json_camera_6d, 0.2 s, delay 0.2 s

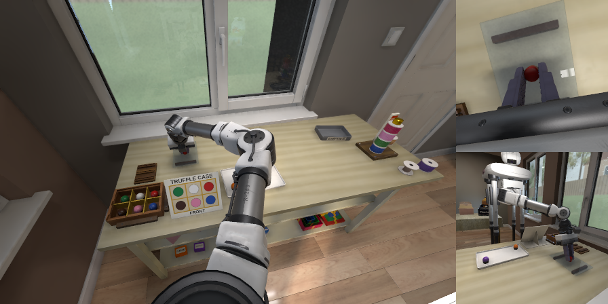R -215 -5 868, -7 43 90, 98 -14 15, 20. Base. Camera 1376, 0 -74 -68
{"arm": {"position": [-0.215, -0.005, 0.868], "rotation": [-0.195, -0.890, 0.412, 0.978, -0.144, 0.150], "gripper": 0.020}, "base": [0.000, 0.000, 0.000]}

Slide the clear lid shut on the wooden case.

{"arm": {"position": [-0.233, -0.022, 0.842], "rotation": [-0.265, -0.878, 0.400, 0.959, -0.195, 0.207], "gripper": 0.000}, "base": [0.000, 0.000, 0.000]}
